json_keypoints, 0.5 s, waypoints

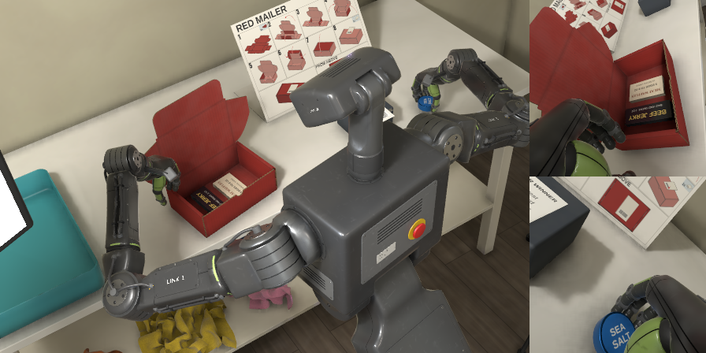R 398 -641 31, 0 1 -100, 99 -13 0, 47, tips 16 15 125, 21 76 125, 4 77 126, -13 69 122, -27 71 109. L 507 170 163, 0 0 -100, -46 89 0, 34, tips 15 -22 125, 21 -71 125, 4 -71 125, -13 -72 121, -27 -74 109. Base. Camera -654 700 1391, 59 -41 -69, -64 -76 -9
{"right": {"points": [397.7, -641.7, 151.0, 364.5, -636.7, 31.1, 430.7, -645.4, 31.0], "thumb": [15.9, 14.7, 124.5], "index": [21.2, 75.7, 125.3], "middle": [4.1, 77.1, 125.7], "ring": [-13.1, 69.2, 121.6], "little": [-27.1, 70.6, 109.2]}, "left": {"points": [506.5, 169.7, 282.5, 494.6, 193.6, 162.4, 519.4, 145.6, 162.6], "thumb": [15.2, -22.3, 124.7], "index": [21.2, -71.2, 125.3], "middle": [3.7, -71.5, 125.4], "ring": [-12.8, -71.6, 121.3], "little": [-27.3, -73.6, 109.4]}, "base": [0.0, 0.0, 0.000]}

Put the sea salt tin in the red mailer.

{"right": {"points": [397.6, -642.3, 223.7, 371.6, -638.2, 103.8, 423.2, -645.0, 103.7], "thumb": [16.7, 40.7, 119.4], "index": [21.0, 60.6, 122.5], "middle": [4.7, 66.0, 123.3], "ring": [-12.7, 66.6, 120.9], "little": [-27.2, 70.4, 109.2]}, "left": {"points": [506.2, 170.2, 282.6, 494.4, 193.8, 162.5, 519.0, 146.2, 162.7], "index": [21.1, -70.9, 125.2]}}
